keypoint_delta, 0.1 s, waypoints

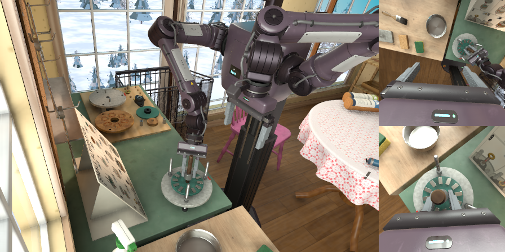R 77 727 721, -5 87 -50, -100 0 10, 31. L 190 404 573, 0 100 0, -60 0 80, 110. Base. Camera 836, 6 57 82, 99 -11 0

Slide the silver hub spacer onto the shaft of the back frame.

R501519501468499502530499496 L500500500500500500500500500 B500500500
